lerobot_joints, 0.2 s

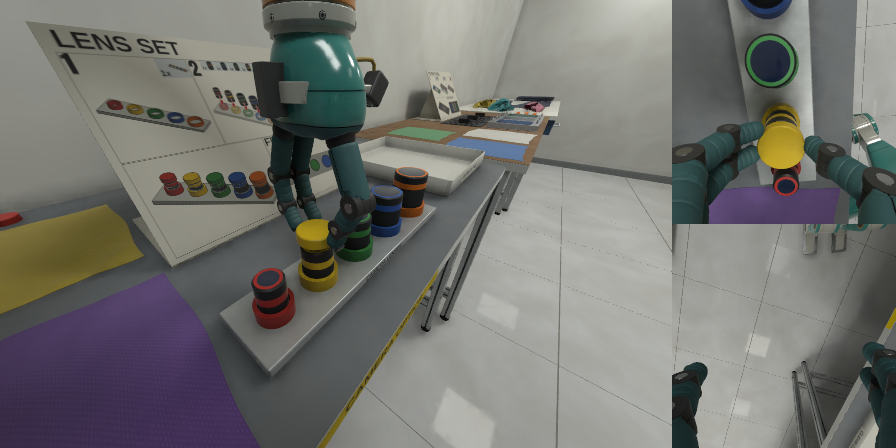R joints 82 83 -38 115 104 -108 -35, 412 -295 255, 1 0 -100, 0 100 0, 126, tips 0 -75 146, 12 74 147, -12 74 147. L joints 111 59 -96 126 -88 69 -30, 367 112 89, 0 0 -100, -49 -87 0, 34, tips 0 25 146, 12 -24 147, -12 -27 147. Torso joints 448. Base. Head 20 32. Camera 189 31 211, 80 29 -53, 34 -94 0
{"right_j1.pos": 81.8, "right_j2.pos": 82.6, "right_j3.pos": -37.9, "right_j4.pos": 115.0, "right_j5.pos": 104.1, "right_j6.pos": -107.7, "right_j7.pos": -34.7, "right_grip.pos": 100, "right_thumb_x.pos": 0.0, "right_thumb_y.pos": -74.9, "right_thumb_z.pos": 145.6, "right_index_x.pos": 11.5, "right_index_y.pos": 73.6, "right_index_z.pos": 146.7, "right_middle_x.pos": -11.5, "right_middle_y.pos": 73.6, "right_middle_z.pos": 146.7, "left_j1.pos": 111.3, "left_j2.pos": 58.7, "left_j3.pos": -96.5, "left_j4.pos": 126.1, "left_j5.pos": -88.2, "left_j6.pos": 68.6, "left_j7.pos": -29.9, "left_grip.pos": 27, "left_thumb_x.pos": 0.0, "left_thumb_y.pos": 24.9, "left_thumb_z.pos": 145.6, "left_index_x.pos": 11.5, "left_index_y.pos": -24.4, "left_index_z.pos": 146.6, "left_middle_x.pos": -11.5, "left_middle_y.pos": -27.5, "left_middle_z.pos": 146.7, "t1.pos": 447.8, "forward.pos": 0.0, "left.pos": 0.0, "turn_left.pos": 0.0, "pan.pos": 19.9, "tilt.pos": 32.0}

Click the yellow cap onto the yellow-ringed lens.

{"right_j1.pos": 81.8, "right_j2.pos": 82.6, "right_j3.pos": -37.9, "right_j4.pos": 115.0, "right_j5.pos": 104.1, "right_j6.pos": -107.7, "right_j7.pos": -34.8, "right_grip.pos": 100, "right_thumb_x.pos": 0.0, "right_thumb_y.pos": -74.9, "right_thumb_z.pos": 145.6, "right_index_x.pos": 11.5, "right_index_y.pos": 73.6, "right_index_z.pos": 146.8, "right_middle_x.pos": -11.5, "right_middle_y.pos": 73.6, "right_middle_z.pos": 146.8, "left_j1.pos": 110.6, "left_j2.pos": 58.4, "left_j3.pos": -96.8, "left_j4.pos": 126.3, "left_j5.pos": -89.7, "left_j6.pos": 68.0, "left_j7.pos": -29.3, "left_grip.pos": 15, "left_thumb_x.pos": 0.0, "left_thumb_y.pos": 17.4, "left_thumb_z.pos": 143.6, "left_index_x.pos": 11.5, "left_index_y.pos": -19.6, "left_index_z.pos": 145.6, "left_middle_x.pos": -11.5, "left_middle_y.pos": -22.1, "left_middle_z.pos": 145.4, "t1.pos": 447.8, "forward.pos": 0.0, "left.pos": 0.0, "turn_left.pos": 0.0, "pan.pos": 19.8, "tilt.pos": 32.0}
